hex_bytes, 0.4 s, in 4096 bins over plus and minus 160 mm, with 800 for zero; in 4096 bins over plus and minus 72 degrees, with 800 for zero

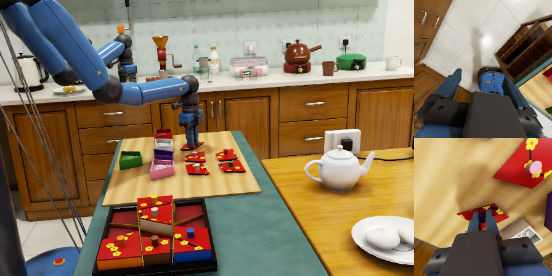R -81 500 1517, 0 100 0, -56 0 -83, 16. L -385 364 1917, 0 100 0, 57 0 -82, 94. Base. Camera 531, -2 31 95, 100 5 0

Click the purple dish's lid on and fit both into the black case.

7F599264E8008005EEFFF800800800800800800000800800800
